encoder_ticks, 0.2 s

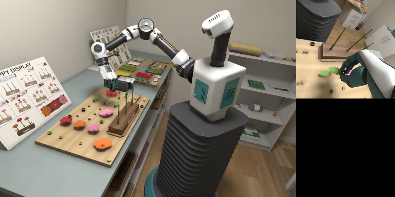R joints -25 130 86 -13 74 63, 440 -336 140, -4 -3 -100, -17 98 -3, 5, tips 16 37 124, 24 58 125, 6 57 125, -10 41 60, -22 40 54. Torso joints 227. Base. Camera 781 533 618, -49 -72 -49, -85 51 11
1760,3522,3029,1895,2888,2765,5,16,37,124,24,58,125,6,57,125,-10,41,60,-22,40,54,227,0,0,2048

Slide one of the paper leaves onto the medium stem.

1894,3495,3132,1852,2861,2963,0,16,41,123,24,56,124,6,56,125,-10,41,60,-22,40,55,227,0,0,2048
